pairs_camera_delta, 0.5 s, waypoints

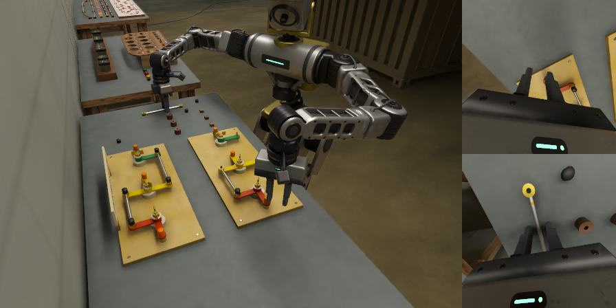R -285 -202 1374, 1 82 58, 45 51 -73, 28. L 114 107 765, 0 82 57, -94 -19 28, 28. Base. Camera 1496, -1 -82 -58

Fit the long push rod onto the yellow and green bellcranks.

R: position x=+0 y=-9 z=-7 grip=-27 | L: position x=+0 y=+0 z=+0
